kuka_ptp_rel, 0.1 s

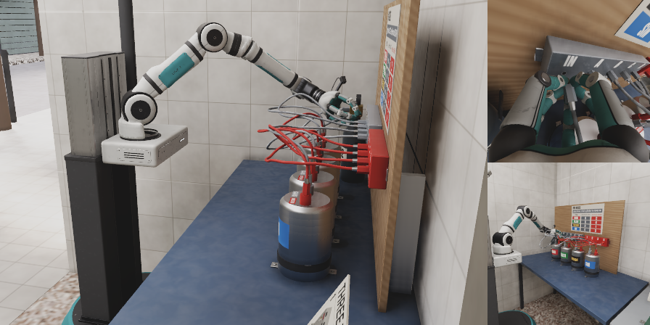R joints -31 42 82 -90 54 -121, 807 205 294, 83 -45 -32, -55 -69 -47, 13, tips 0 -15 145, 14 -3 145, 8 12 144, -9 12 144, -13 -4 145. Torso joints 605. Base. Camera 792 -1510 635, -22 93 -29, 97 23 0

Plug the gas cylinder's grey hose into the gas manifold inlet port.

GRIP(0.0)
